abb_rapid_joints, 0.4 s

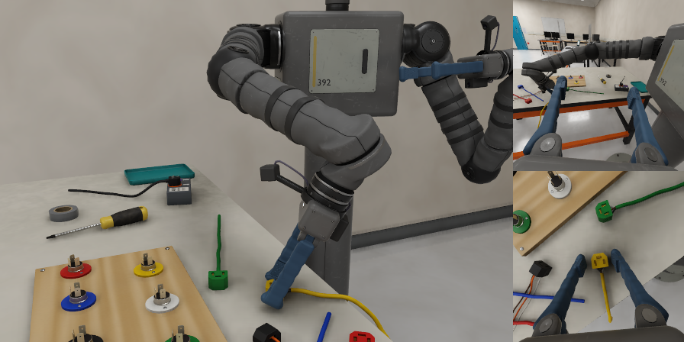R joints 84 14 -104 49 -140 115 101, 658 -255 21, -9 -44 -90, -98 21 0, 52. L joints 12 23 15 141 -101 100 -62, 328 103 323, 8 -99 -7, -99 -7 -11, 124. Camera 1303 -350 389, -96 10 -27, 10 99 -1
T_ROB_R: MoveAbsJ [84.0,14.5,-104.3,49.2,-140.1,115.2,100.6], vmax, fine, tool0;
T_ROB_R: g_MoveTo 51.9;
T_ROB_L: MoveAbsJ [12.1,22.6,14.6,141.3,-101.1,99.5,-61.7], vmax, fine, tool0;
T_ROB_L: g_MoveTo 124.0;

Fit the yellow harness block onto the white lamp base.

T_ROB_R: g_MoveTo 10.9;
